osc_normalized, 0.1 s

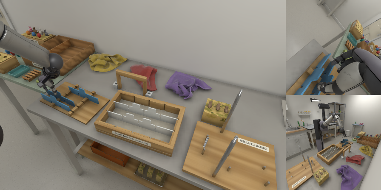R 474 -212 107, -1 0 -100, 69 73 0, 31, tips 13 9 105, 13 69 105, 5 36 62, -9 34 55. Base. Camera -239 -484 651, 71 -17 -68, -25 -97 -2

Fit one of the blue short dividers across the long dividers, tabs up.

[0.006, -0.001, -0.010, 0.000, 0.000, 0.000, 0.21, 0.000, 0.000, 0.000, 0.000, 0.000, 0.000, 0.000, 0.000, 0.000, 0.000, 0.000, 0.000, 0.000, 0.000, 0.000]
